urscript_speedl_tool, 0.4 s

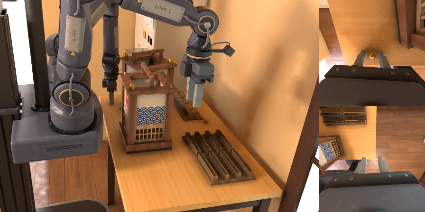R 123 392 847, 0 100 0, 33 0 -95, 36. L -202 740 1535, 0 100 0, 17 0 -98, 40. Base. Camera 756, 3 44 90, 100 -6 0

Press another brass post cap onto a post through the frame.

speedl(in_tool([0.000, 0.000, 0.000, 0.00, 0.00, 0.00]), a=5) # right
rq_move(172) # right
speedl(in_tool([-0.001, 0.001, 0.002, 0.00, 0.00, 0.00]), a=5) # left
rq_move(254) # left
set_base([0.000, 0.000, 0.000])
